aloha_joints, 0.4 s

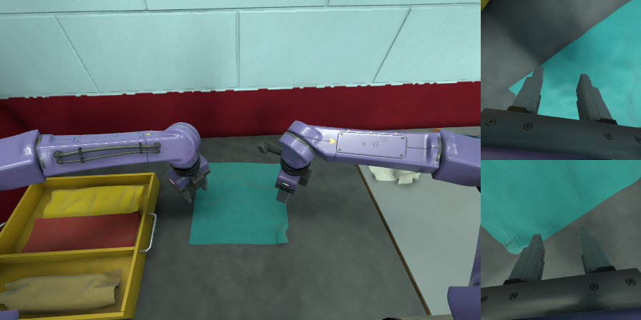R joints 98 47 72 115 62 91 -20, 449 -150 87, 3 0 -100, 87 -49 2, 48. L joints 101 37 69 109 -62 -87 -44, 460 110 85, 2 0 -100, 65 -76 1, 46. Torso joints 734. Base. Head -3 52. Camera 126 -4 644, 62 -3 -78, -5 -100 0
[1.759, 0.651, 1.204, 1.897, -1.081, -1.525, -0.769, 0.49, 1.717, 0.815, 1.253, 1.999, 1.082, 1.585, -0.356, 0.51, 0.734, 0.000, 0.000, 0.000, -0.051, 0.900]

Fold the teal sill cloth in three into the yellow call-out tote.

[1.766, 0.569, 1.157, 1.738, -1.041, -1.474, -0.529, 0.51, 1.708, 0.759, 1.233, 1.858, 1.135, 1.545, -0.636, 0.51, 0.734, 0.000, 0.000, 0.000, -0.052, 0.900]
